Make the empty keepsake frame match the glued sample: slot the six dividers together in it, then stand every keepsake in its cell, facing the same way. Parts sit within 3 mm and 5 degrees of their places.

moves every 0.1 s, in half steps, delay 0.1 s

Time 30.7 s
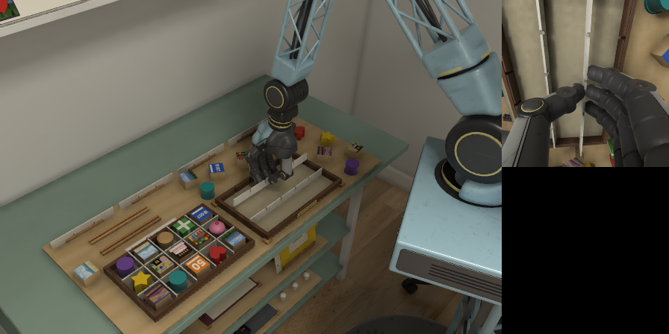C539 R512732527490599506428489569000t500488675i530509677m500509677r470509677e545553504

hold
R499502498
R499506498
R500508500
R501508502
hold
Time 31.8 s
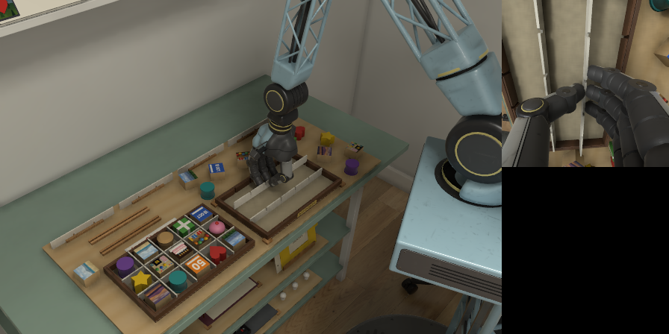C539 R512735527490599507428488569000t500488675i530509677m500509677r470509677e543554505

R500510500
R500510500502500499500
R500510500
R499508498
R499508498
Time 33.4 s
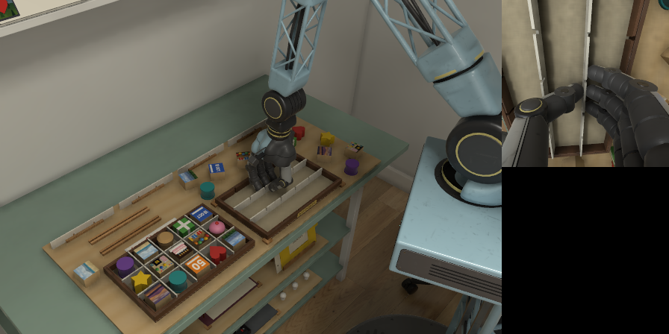C539 R512739527491599508428488568001t500486675i530511678m500510678r470510678e539558505

Rt500493500i500507500m500507500r500507500
Rt500494500
Rt500498500
Rt500500501
hold
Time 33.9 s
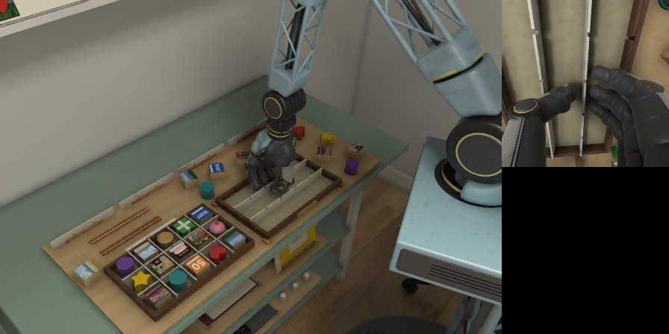C539 R512739527491599508428488568014t500480675i530518678m500517678r470517678e539558505

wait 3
R500478500
R490458497
R457452484
R420462471
R393474461
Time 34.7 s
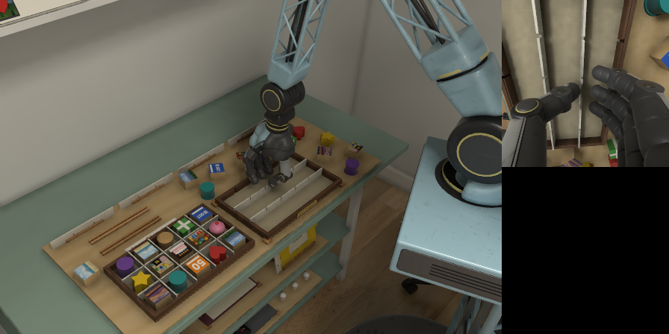C539 R509732526491599508428488569014t500480676i530518678m500517678r470517678e541553499

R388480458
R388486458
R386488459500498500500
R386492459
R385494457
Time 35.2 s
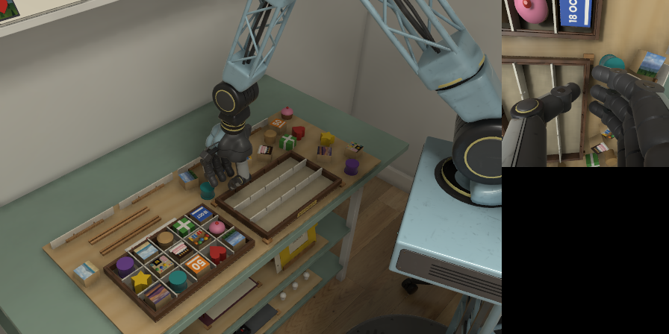C539 R480727516492599507428489568014t500480676i530518678m500517678r470517678e530555482

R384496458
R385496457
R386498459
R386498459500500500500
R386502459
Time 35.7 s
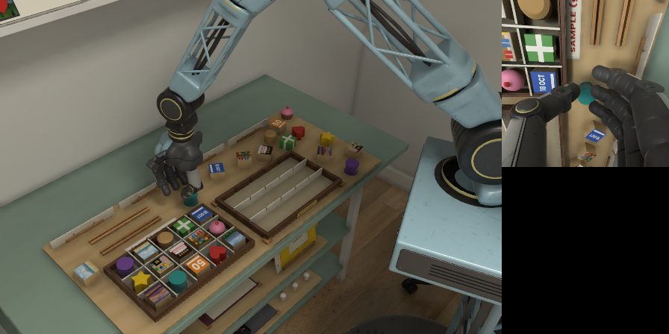C539 R450726504492599507427489568014t500480676i530518678m500517678r470517678e518564469

R386502459
R386502459
R386502459501498502500
R386506459
R385508457
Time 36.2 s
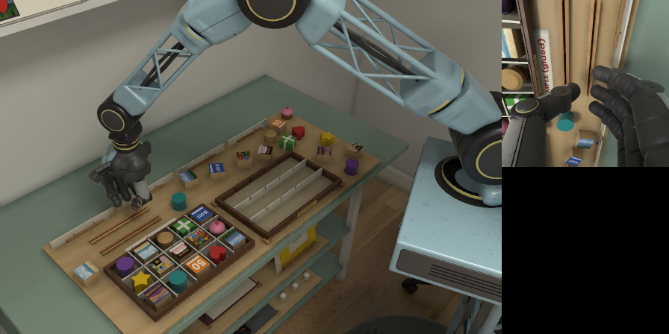C539 R421726494493599507427490568014t500480676i530518678m500517678r470517678e506578461

R389510459
R395512460
R416514469
R440512479
R471506491
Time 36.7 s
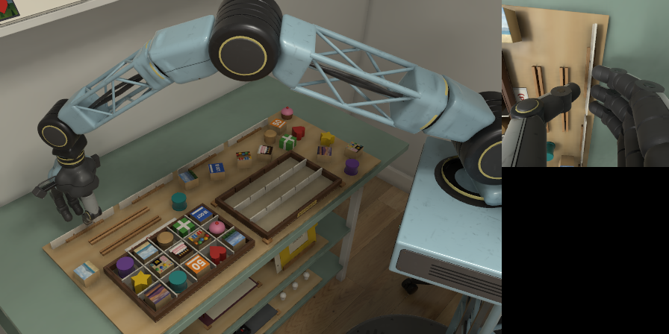C539 R396728484493599508427490568014t500480676i530518678m500517678r470517678e495600456

R490500497
R500500500498500501500
hold
hold
R502512506
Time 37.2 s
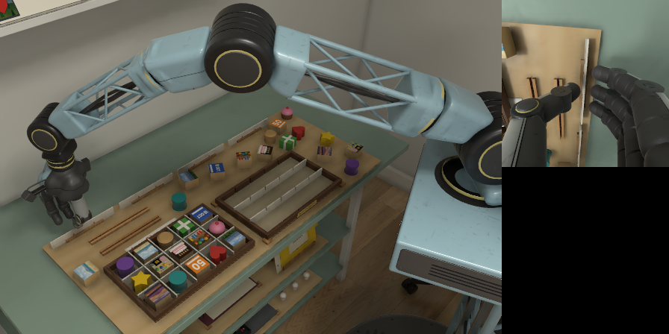C539 R390729482493599507427490568014t500480676i530518678m500517678r470517678e494604456

R504526509500502500500
R504540509
R502542506501502502500
R501532502
R501522502
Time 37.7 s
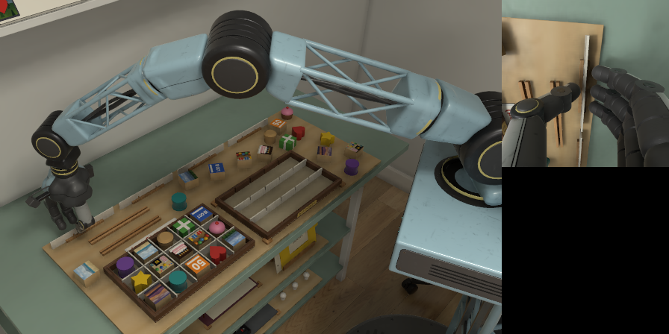C539 R390736484492599507428489568014t500480676i530518678m500517678r470517678e492608457

R500510500
hold
hold
Rt500502500i500499500m500499500r500499500
Rt500505500i500496500m500496500r500496500
hold
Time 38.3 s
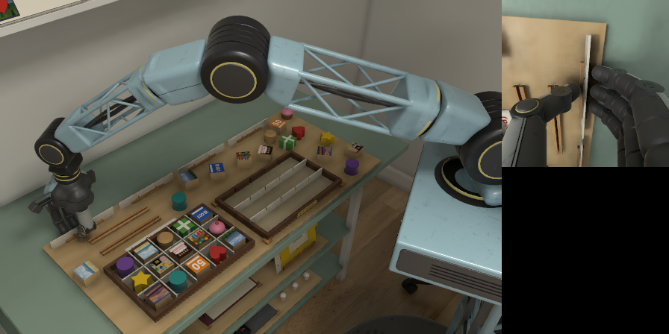C539 R391740484492599508428489569013t500481676i530518678m500517678r470517678e492609457

Rt500505500i500495500m500496500r500495500
Rt500505500i500495500m500496500r500495500
Rt500505500i500495500m500496500r500495500
Rt500505500i500495500m500496500r500495500
Rt500500499i500500499m500495500r500499500
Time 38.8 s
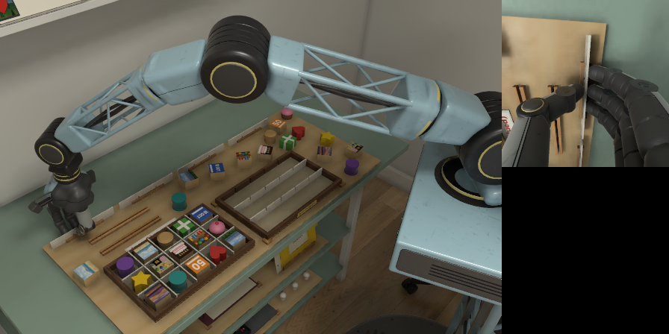C539 R391739484492599508428489569002t500487676i530511678m500512678r470511678e492609457

Rt500505498i500498499m500499499r500498499
Rt500513494i500494497m500495497r500494497
Rt500521490i500490496m500492496r500490496
Rt500522489i500489496m500490496r500489495
Ri500488495m500490496
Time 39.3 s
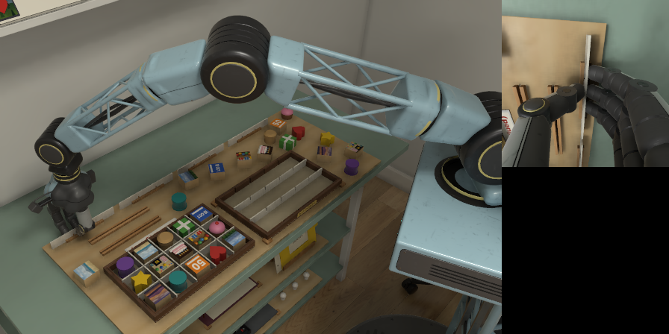C539 R391739484492599508428489569000t500489676i530510678m500510677r470510678e492609457

Rr500489495
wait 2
R500478500
R506456501
R537444507
R576452517499498498500
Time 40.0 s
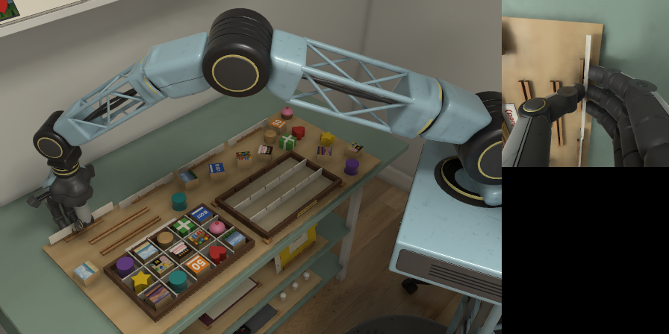C539 R391734484492599508428489568000t500489675i530510678m500510677r470509678e493606457

R604464521497486500500
R618478523498474501500
R624488524500460500500
R624490524499452498500
R624492524498448497500
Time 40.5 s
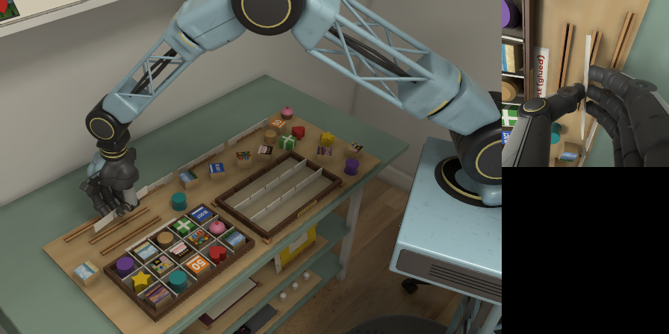C539 R419727489489599505415488551000t500489675i530510678m500510677r470509678e505580462

R624496524499448498500
R624498524499448498500
R624498524496448498500
R622498525496448498500
R622500525496446498500
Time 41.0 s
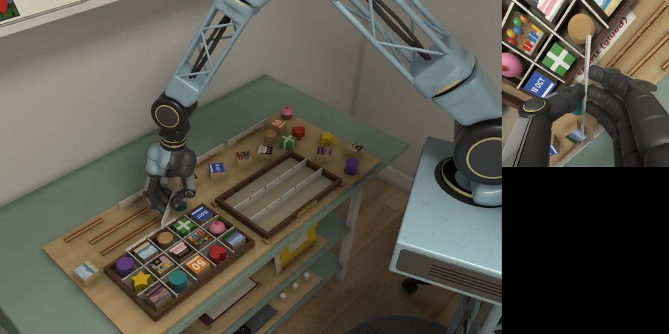C539 R451726495488599499401488507000t500489675i530510678m500510677r470509678e521563480

R621502524499446498500
R622504525499448498500
R622506525498448497500
R622508525496448498500
R619510525496448498500
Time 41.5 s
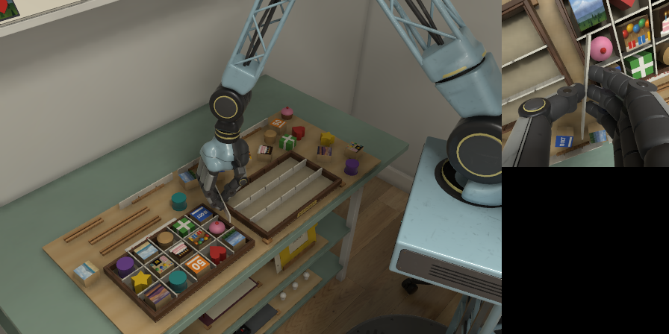C539 R483727501491599493409489460000t500489675i530510678m500510677r470509678e538555499

R612512522498450497500
R589512517499456498500
R561512513499464498500
R532508507499480498500
hold
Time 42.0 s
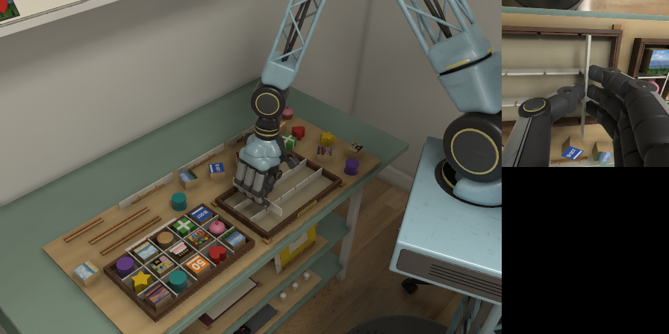C539 R506730506494599489431489429000t500489675i530510678m500510677r470509678e551554513

hold
hold
R501502502500500497500
R501504502
R501506502
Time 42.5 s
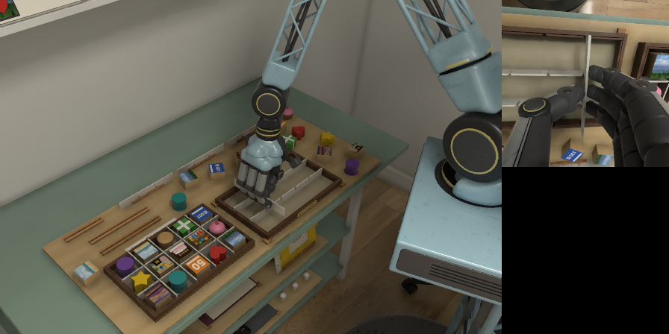C539 R506731506496599489431490428000t500489675i530510678m500510677r470509678e552554514

R500508503499500498500
hold
hold
hold
R502500499
